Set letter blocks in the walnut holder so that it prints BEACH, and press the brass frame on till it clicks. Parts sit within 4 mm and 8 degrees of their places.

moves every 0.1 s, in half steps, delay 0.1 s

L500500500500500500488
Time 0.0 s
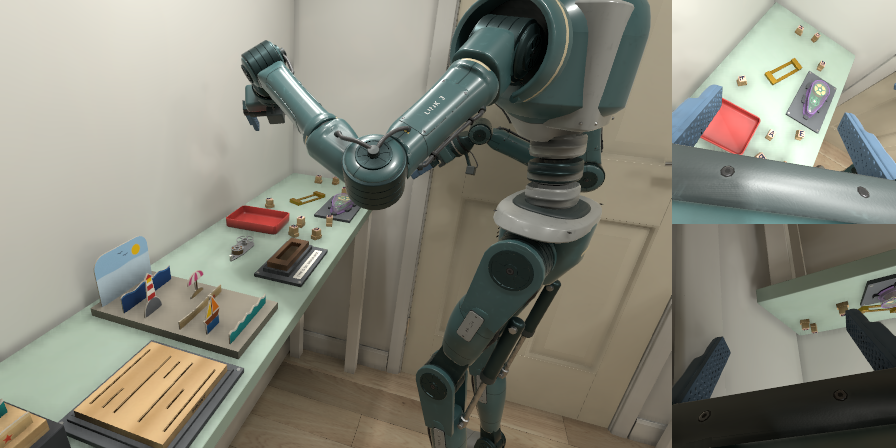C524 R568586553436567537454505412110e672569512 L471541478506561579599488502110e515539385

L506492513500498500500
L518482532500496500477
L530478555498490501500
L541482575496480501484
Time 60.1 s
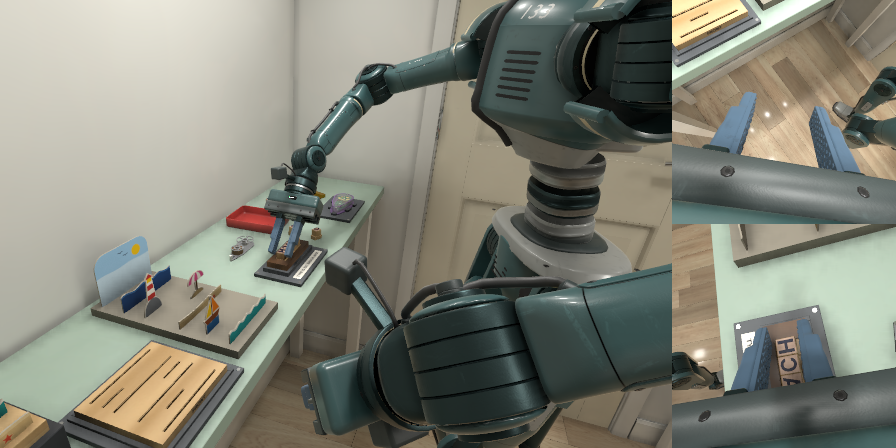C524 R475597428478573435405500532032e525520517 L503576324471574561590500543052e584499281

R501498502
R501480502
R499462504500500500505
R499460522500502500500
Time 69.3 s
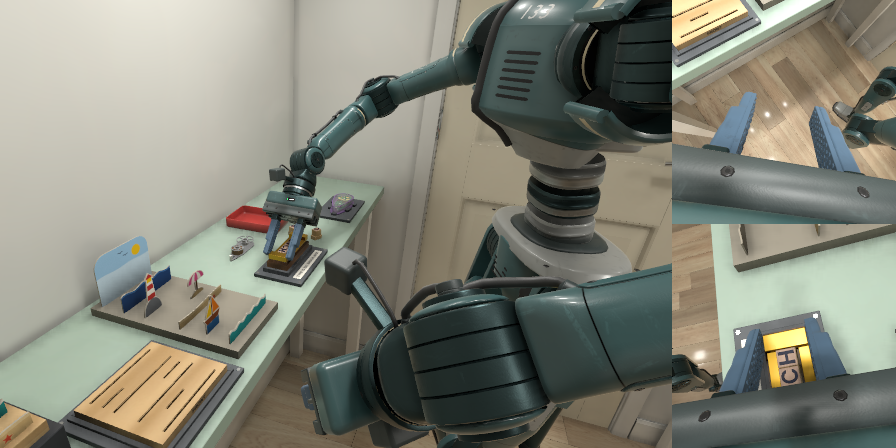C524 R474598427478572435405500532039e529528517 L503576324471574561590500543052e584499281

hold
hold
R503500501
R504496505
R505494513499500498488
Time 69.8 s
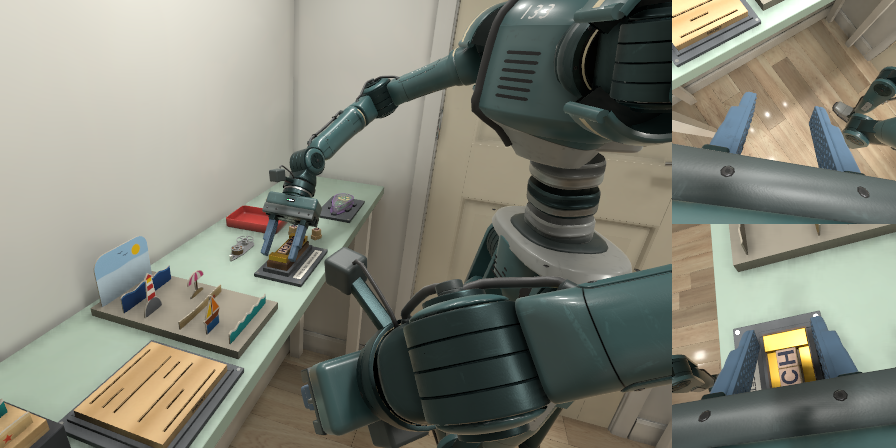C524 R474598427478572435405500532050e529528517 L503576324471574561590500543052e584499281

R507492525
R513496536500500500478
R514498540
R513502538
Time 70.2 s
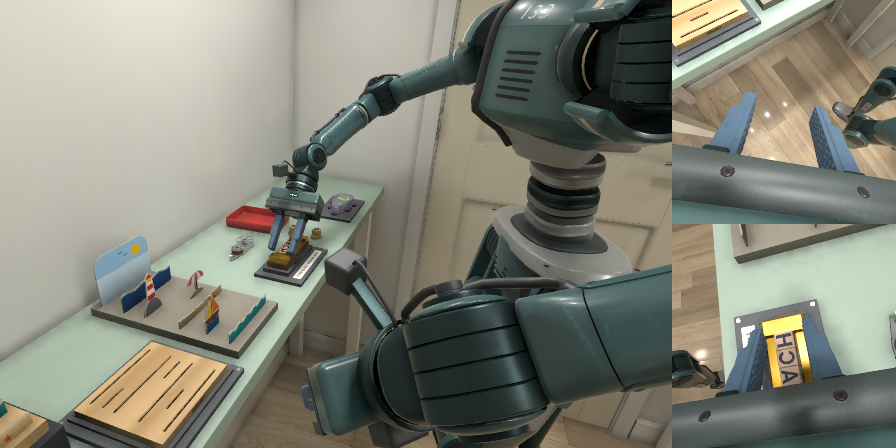C524 R476597432478572434405500532030e531527521 L503576324471574561590500543052e584499281

R508504529e515494518
R506506517e508496510
R503508508e503500503
R501508502
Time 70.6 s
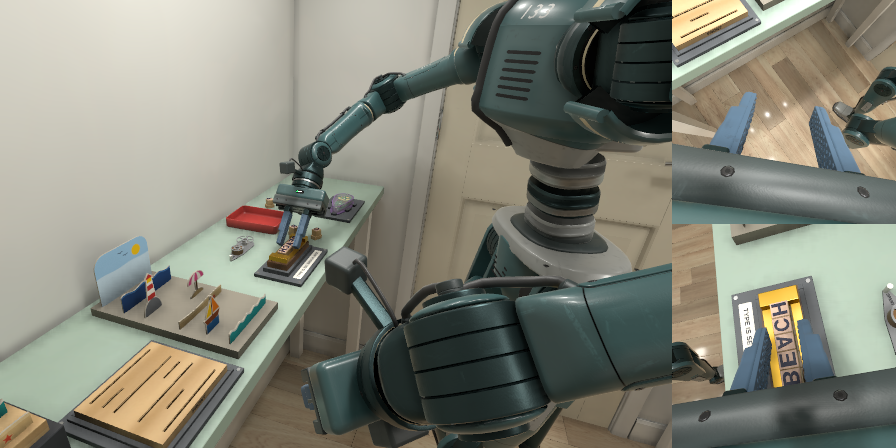C524 R478597438478572434405500532026e535526525 L503576324471574561590500543052e584499281

R500506500
hold
hold
R500510500
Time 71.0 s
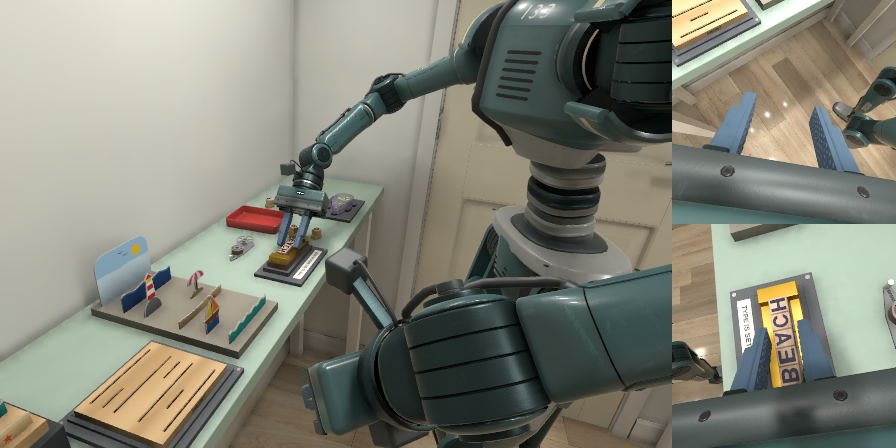C524 R478598439478572434405500532026e535527525 L503576324471574561590500543052e584499281

R500516500
R500522500
R502528499
R503532501
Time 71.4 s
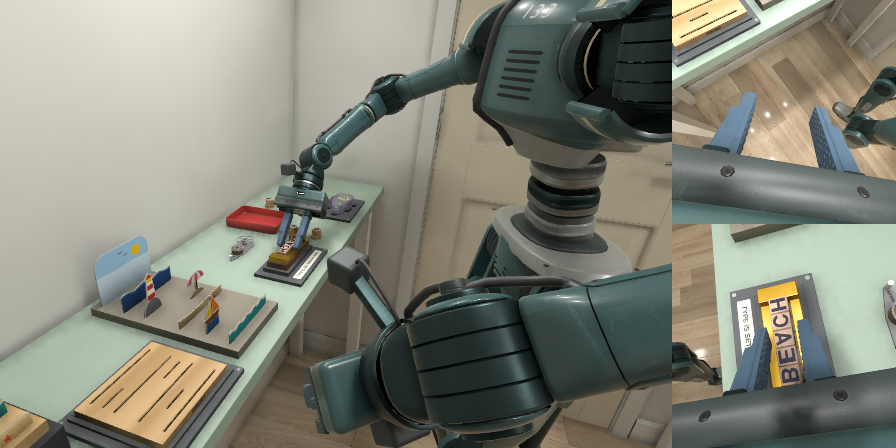C524 R478598439477571434405499532026e535527525 L503576324471574561590500543052e584499281

R503536501
R503538501503500497500
R503536501
R503530501
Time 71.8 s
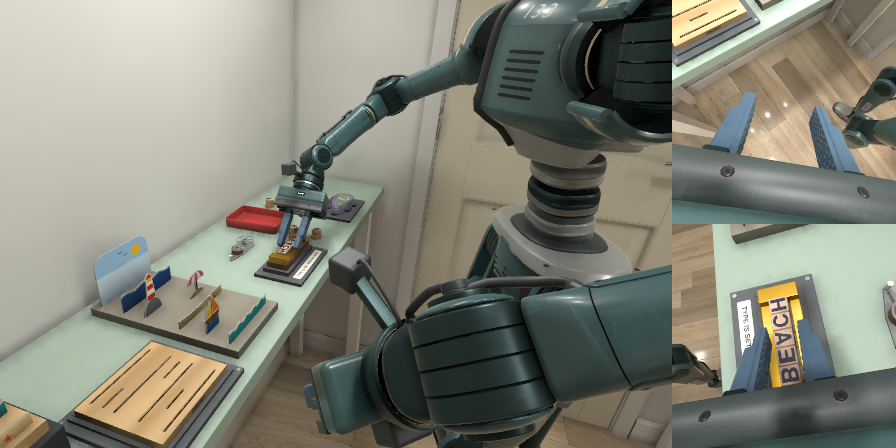C524 R478598439477570433405499532026e536528525 L503576324471574561590501543052e584499281

R502522499
R502514499
R500508500
R500506500
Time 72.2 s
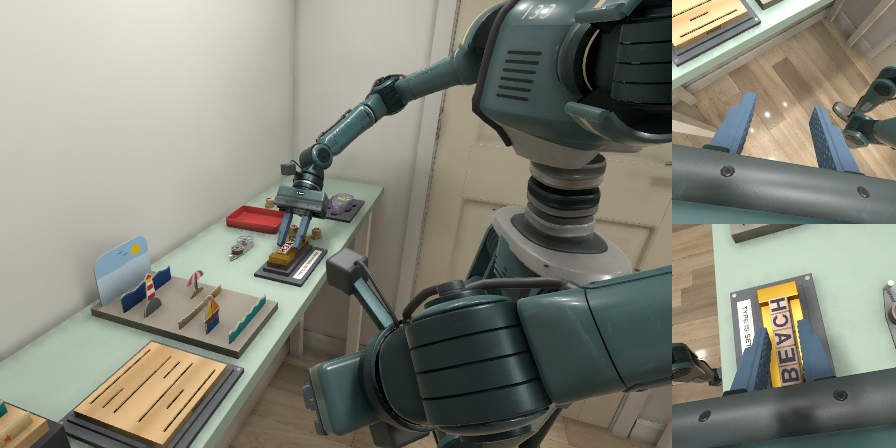C524 R478598439478571433405500532026e536528525 L503576324471574561590500543052e584499281

hold
hold
R500512500
R503520501
R503526501
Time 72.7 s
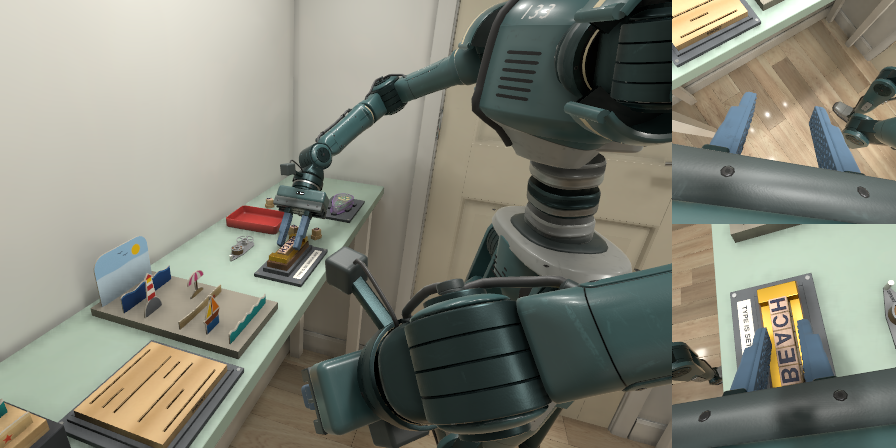C524 R478598439478572434405500532026e535527525 L503576324471574561590500543052e584499281

R503534501
R503540501
R503546501
hold
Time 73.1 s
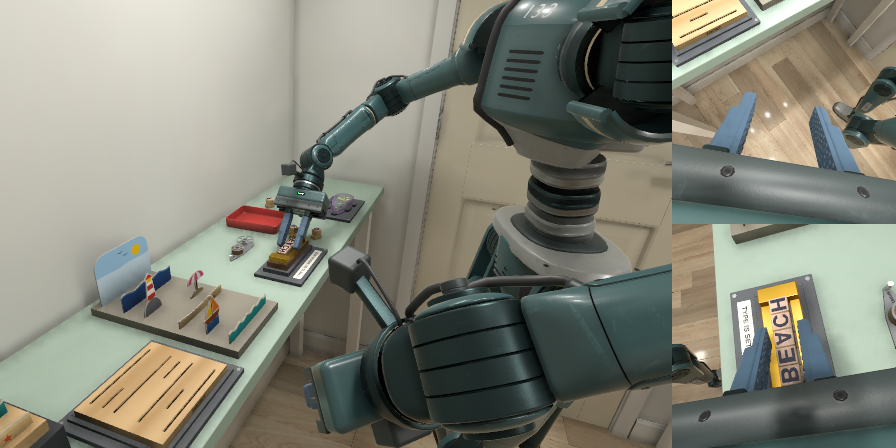C524 R478598439477570433405499532026e536528525 L503576324471574561590501543052e584499281

R503544501
R503536501
R503526501
R503516501
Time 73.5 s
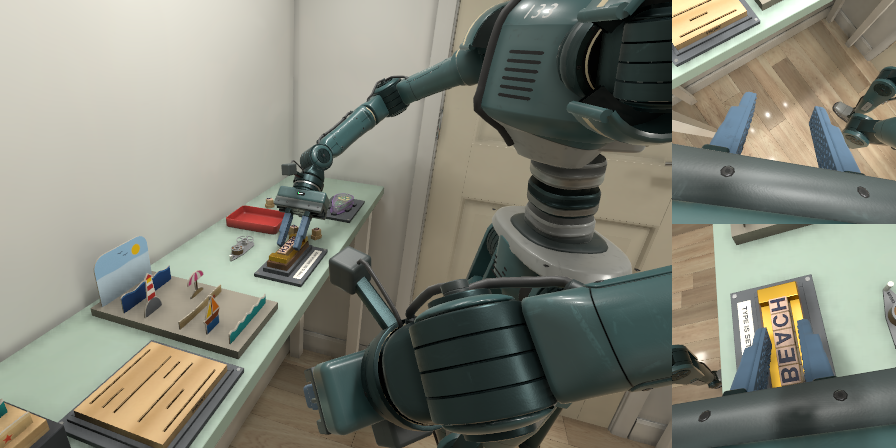C524 R478598439477570432405499532026e536529525 L503576324471574561590500543052e584499281

R503508501
hold
hold
hold
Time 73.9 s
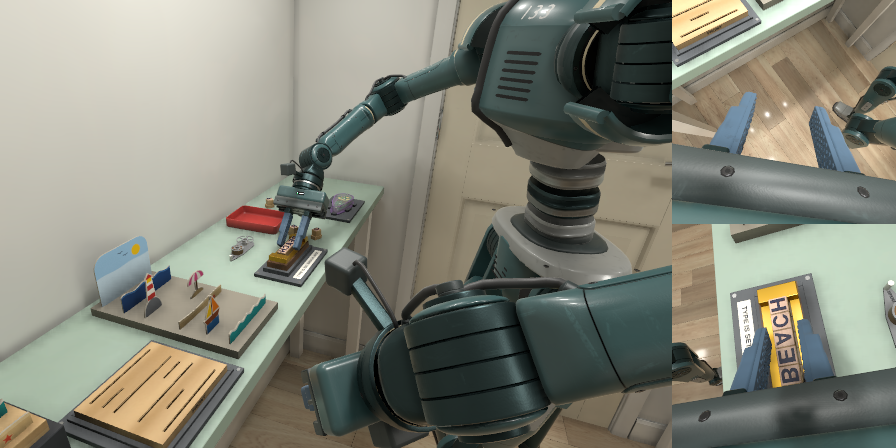C524 R478598439478571434405500532026e536528525 L503576324471574561590500543052e584499281

hold
R501498502e494490500
R501486502502498499508
R501466502
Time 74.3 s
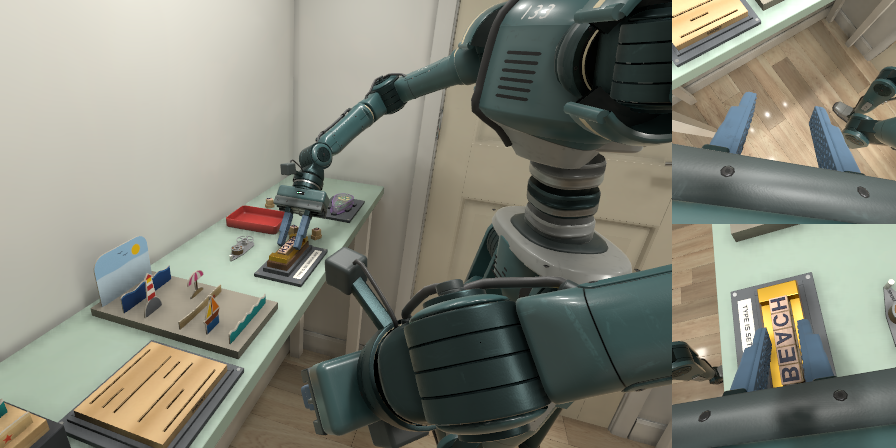C524 R478597439478572434405500531029e535526526 L503576324471574561590500543052e584499281

R504450505500500500521
R509438514
R516432522500500500525
R523434530
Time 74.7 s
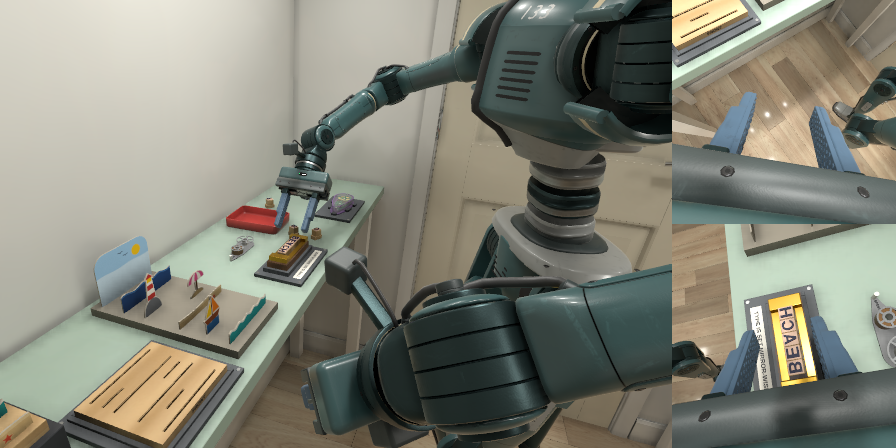C524 R479586441478572434405500531054e537521529 L503576324471574561590500543052e584499281

R527442535499500498521
R521456531
R515472520
R507486508
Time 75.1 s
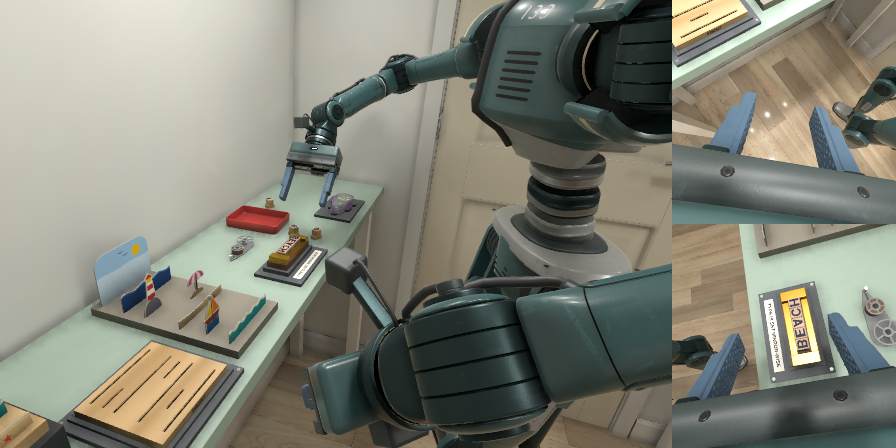C524 R484575448478572434405500532080e544515537 L503576324471574561590500543052e584499281

hold
hold
hold
R499510503501500502490
R496522506501500502478e497502497
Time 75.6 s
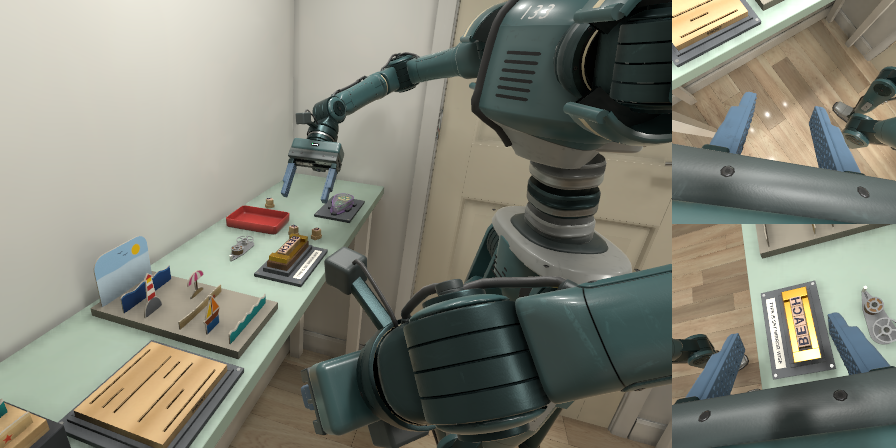C524 R485573448479572434405500531080e545514538 L503576324471574561590500543052e584499281

R492542507e494508494
R490558508500500500484
R493568509
R493568509
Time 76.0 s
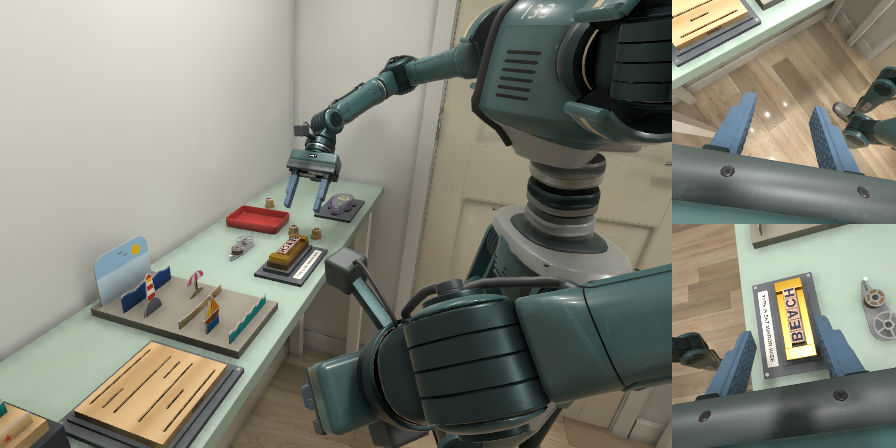C524 R483584450478572434405500531054e544518536 L503576324471574561590500543052e584499281

R494558506
R497546503
R499536503
R501526502
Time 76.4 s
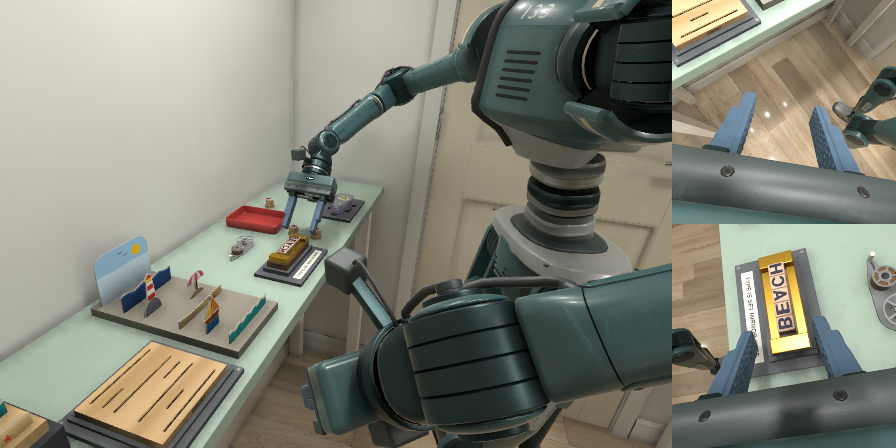C524 R482595451478572434405500531054e543523534 L503576324471574561590500543052e584499281

R500516500
R500508500
hold
R500502500
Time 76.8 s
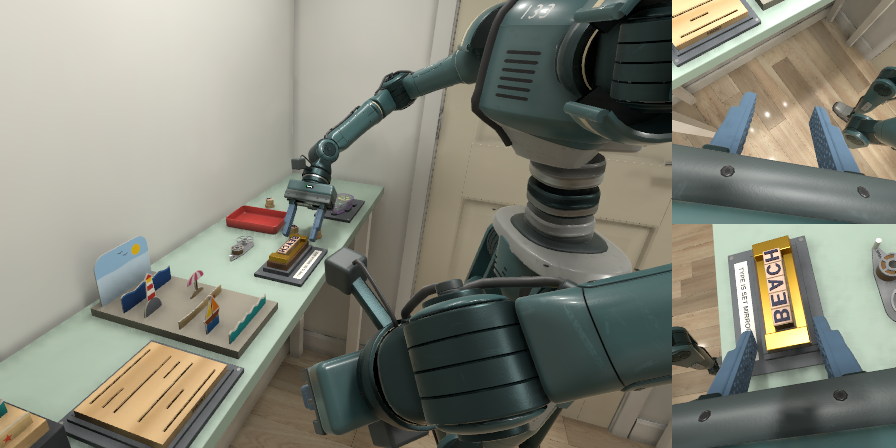C524 R482599451478572434405500531054e543525533 L503576324471574561590500543052e584499281

R500502500500500500460
R500500500500500500460
R500500500500500500460
R500500500500500500460
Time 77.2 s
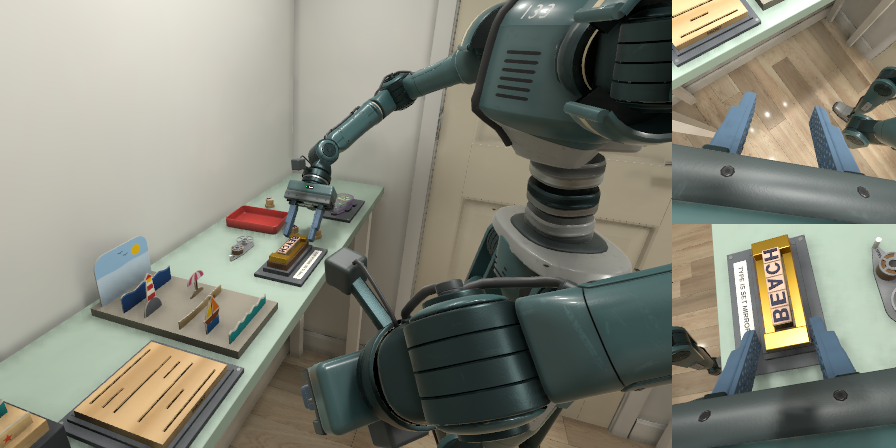C524 R482599451478572434405500531043e543525533 L503576324471574561590500543052e584499281

R500500500500500500490
R500500500500500500490
R500500500500500500490
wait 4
R500498500
R499496498
R497494497
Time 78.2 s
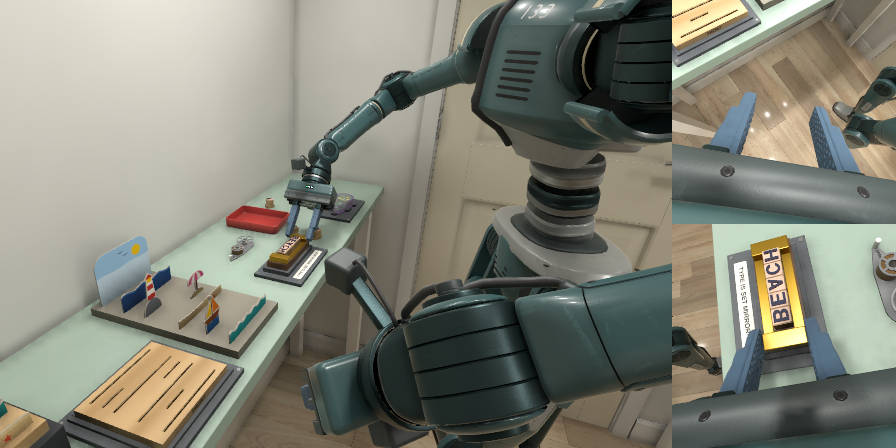C524 R482599451478572434405500531039e543525533 L503576324471574561590500543052e584499281

R496498495
R499502498
R500506500500500500511
R500504500
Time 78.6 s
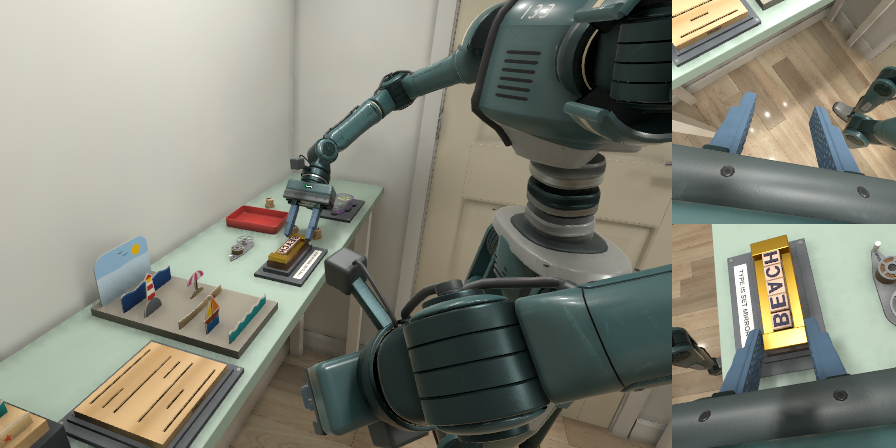C524 R482598450478572434405500531039e543525532 L503576324471574561590500543052e584499281

hold
hold
R499500498
R499494492
R497490484500502500488
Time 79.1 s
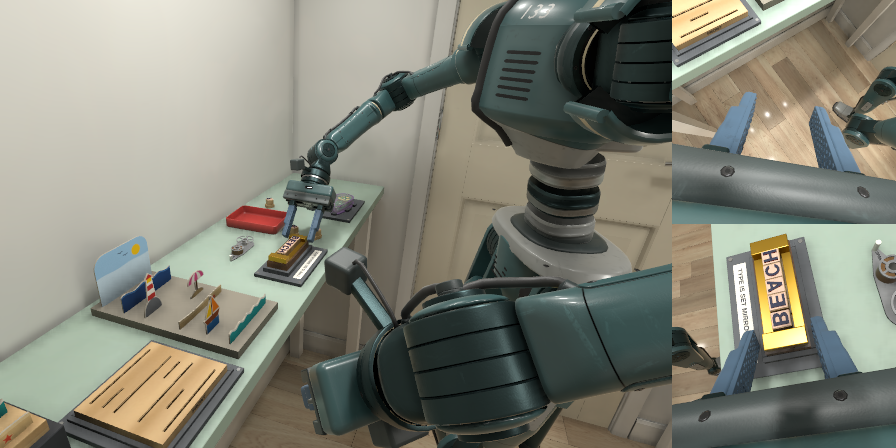C524 R482599450478572434405500531050e542525532 L503576324471574561590500543052e584499281

R492492471
R489496463500500500482
R487496458
R484498448e469504471
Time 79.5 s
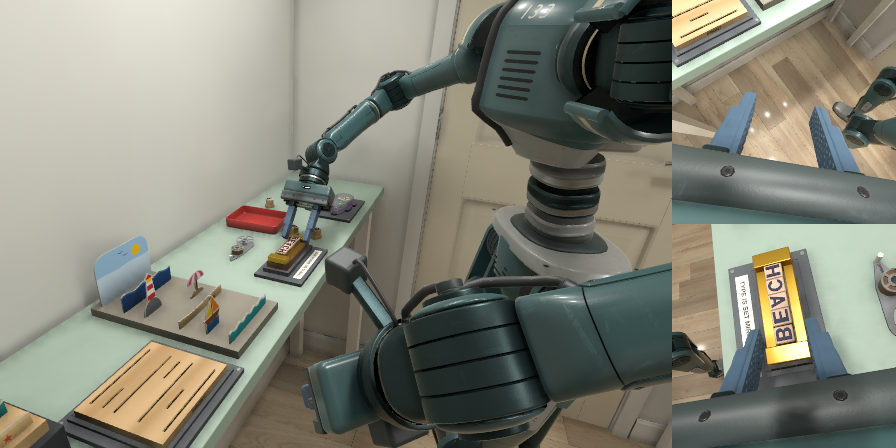C524 R481598447478573435405500532039e540525530 L503576325471574561590500543052e584499281

R485502444
R490510472
R498506494
hold
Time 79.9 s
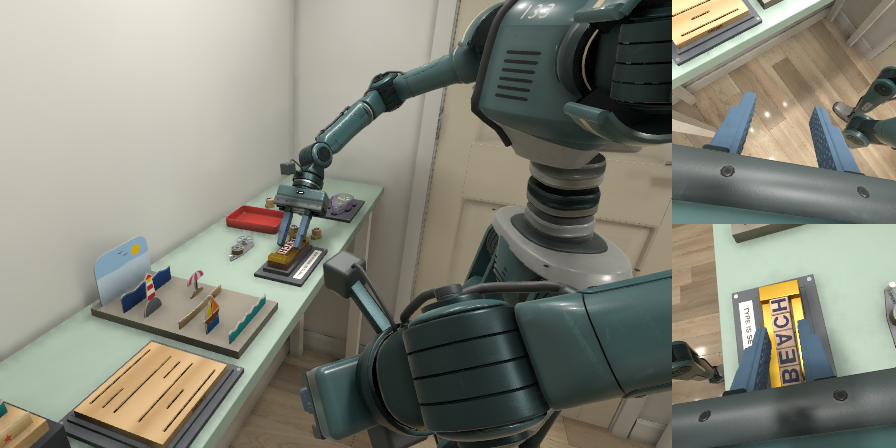C524 R478598438478572435405500532027e534526525 L503577324471574561590500543052e584499281

hold
R499500498
hold
hold
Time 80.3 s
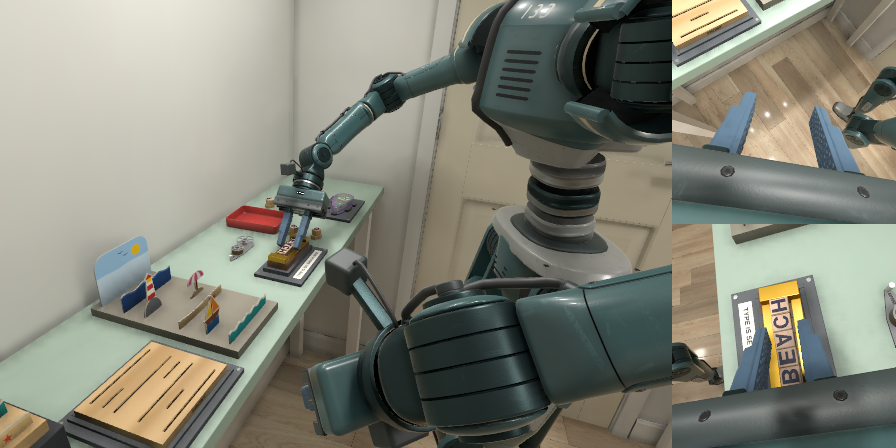C524 R478598438478572434405500532027e534526525 L503576324471574561590500543052e584499281

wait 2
R501502502
R501504504
R501506504
R501508504
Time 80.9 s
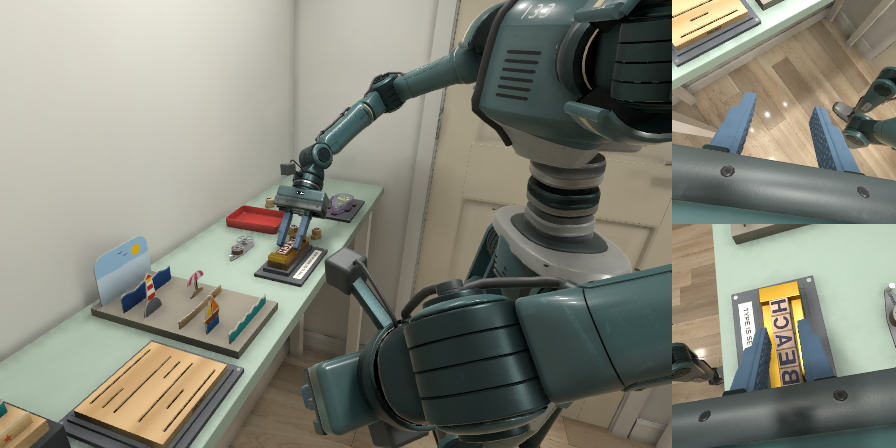C524 R478598438478572434405500532027e534526525 L503576324471574561590500543052e584499281

R501510504
hold
hold
R501516504
R501522504
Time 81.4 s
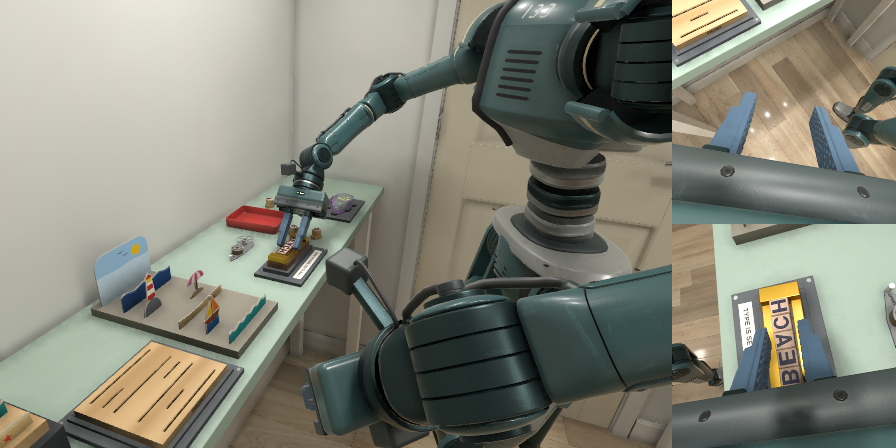C524 R478598438477571434405499532027e535526525 L503576324471574561590500543052e584499281

R501528504
R501534504
R501538504
R501540504
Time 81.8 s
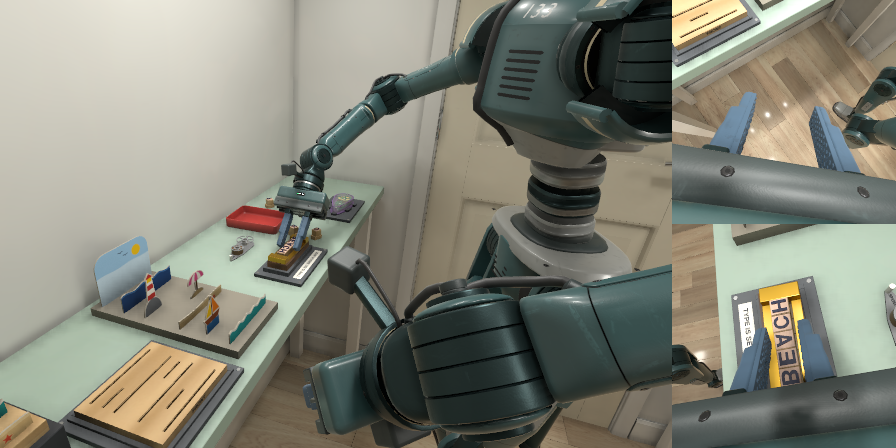C524 R478598438477570433405499532027e535528525 L503576324471574561590500543052e584498281

R501542504
R501540504
R502534506
R502526506
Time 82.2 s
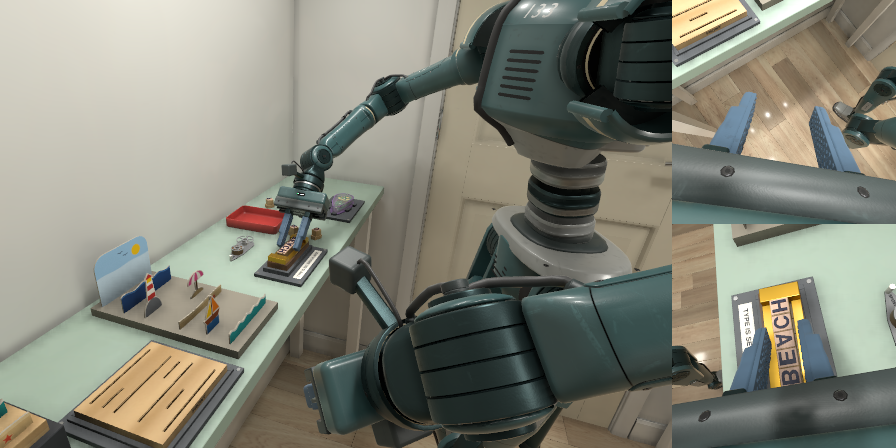C524 R478598438477570432405499532027e535528525 L504576324471574561590501543052e584499281

R501518504
R501512504
R501510504504500499500
hold
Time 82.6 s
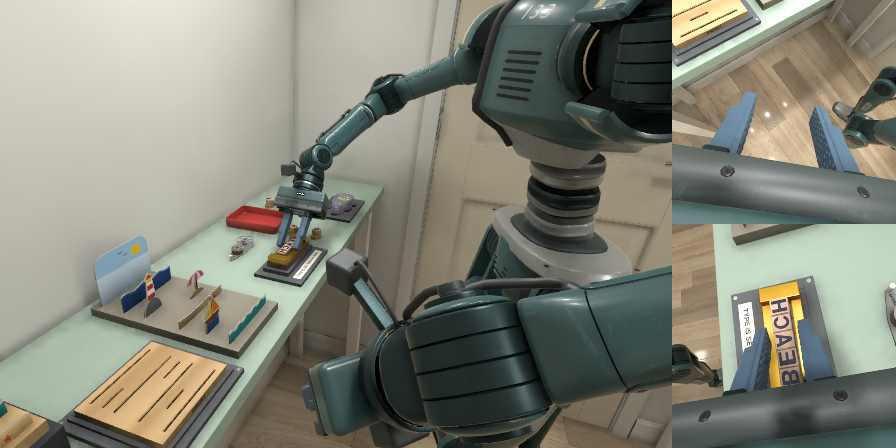C524 R478598438477571433405500532027e535527525 L503576324471574561590500543052e584499281

hold
R501502504
R502490506502500499507
R504470505502500499500
R504448505500500500519
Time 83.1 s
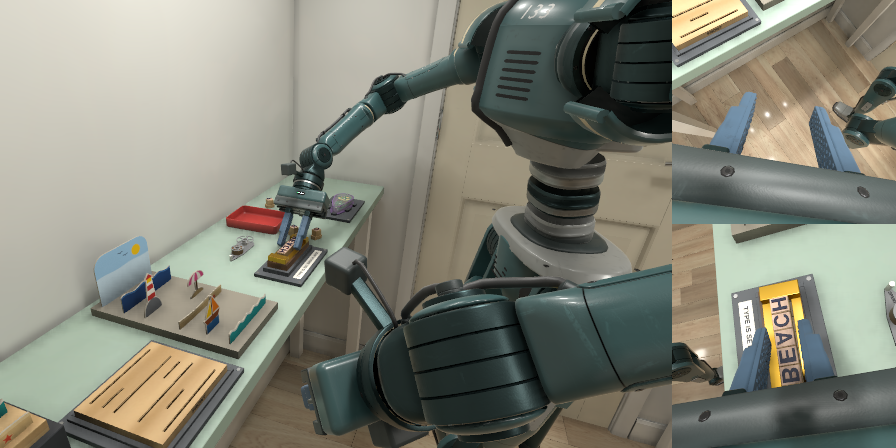C524 R478598438478572434405500532031e535526526 L503576324471574561590500543052e584499281

R509436514e507458525
R516432522500500500526e516454533
R523434530e530462538
R527440535500500500521
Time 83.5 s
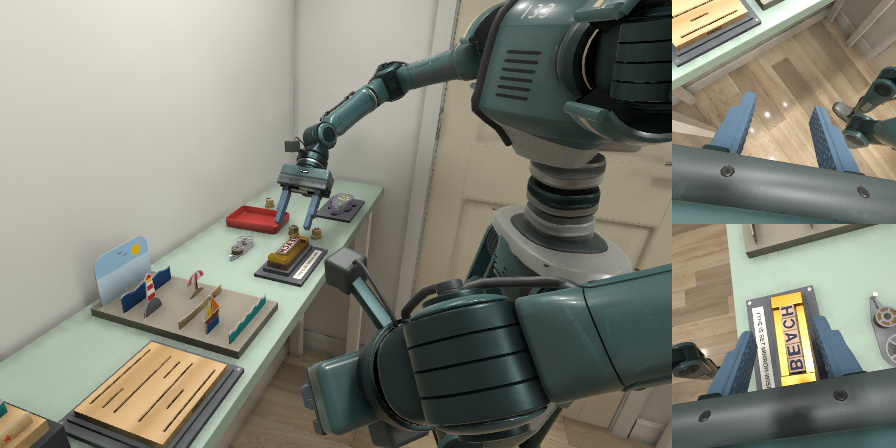C524 R480585441477572434405499532059e537518531 L503576324471574561590500543052e584499281

R521456531
R515472520
R507488508
hold
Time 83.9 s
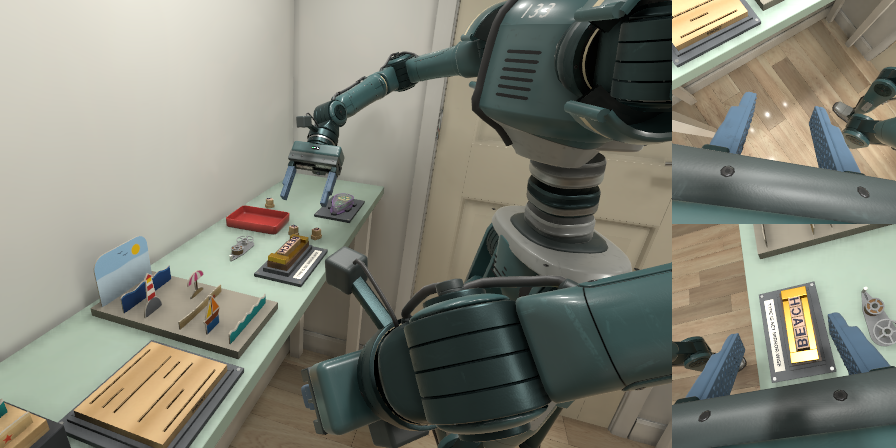C524 R485574448477572434405499532080e544513538 L503576324471574561590500543052e584498281

hold
hold
hold
hold
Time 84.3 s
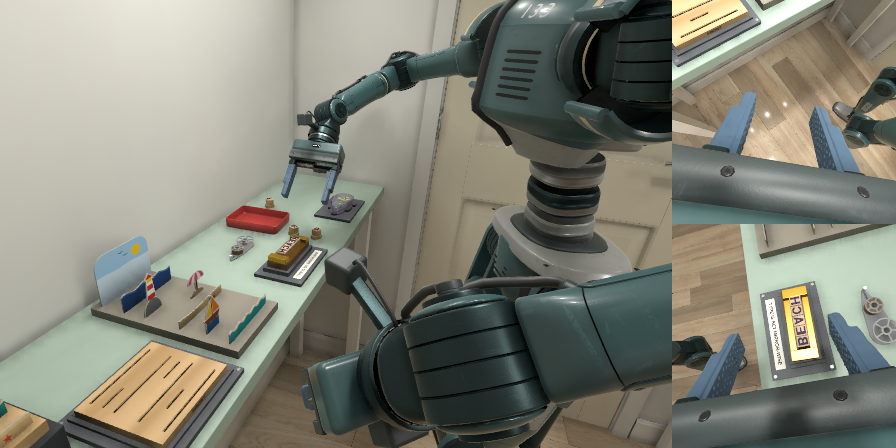C524 R485574448477572434405499532080e545513538 L503576324471574561590500543052e584498281

hold
hold
hold
hold
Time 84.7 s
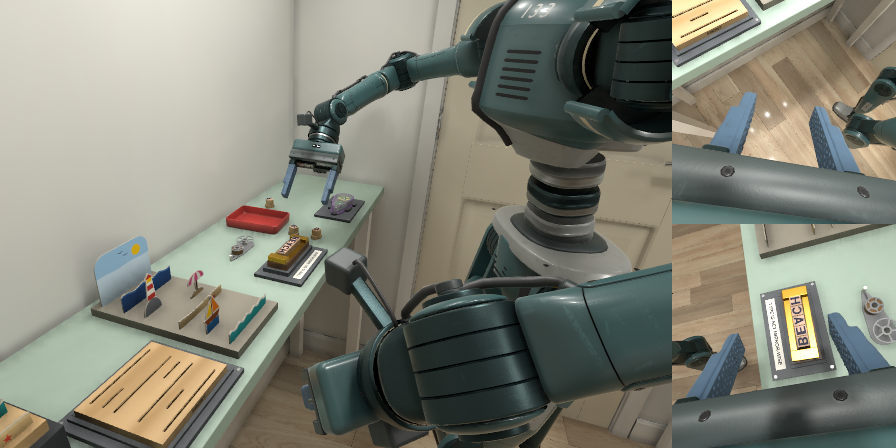C524 R485574448477572434405499532080e545513538 L503576324471574561590500543052e584498281

done
